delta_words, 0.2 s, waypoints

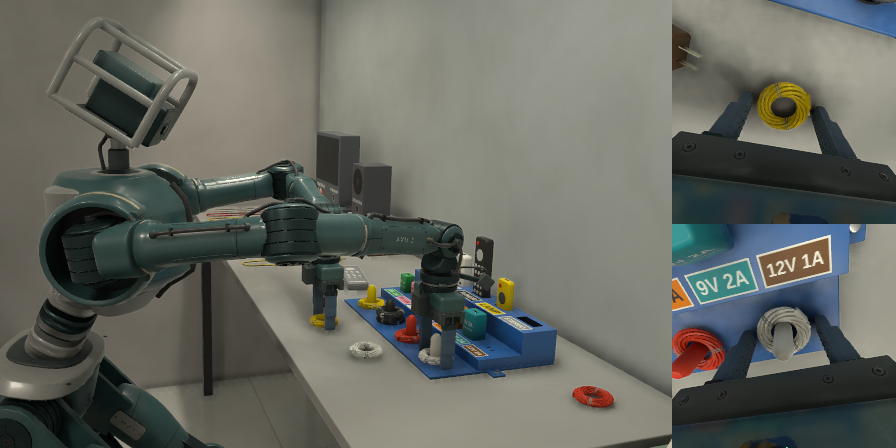R 187 450 1116, 0 100 0, 32 0 -95, 72. L -15 455 1310, 0 100 0, 31 0 -95, 72. Base. Camera 463, 0 19 98, 100 -2 0

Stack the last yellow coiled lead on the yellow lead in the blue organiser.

R right 0 tipaway 0 L right 0 close 40 B500500500
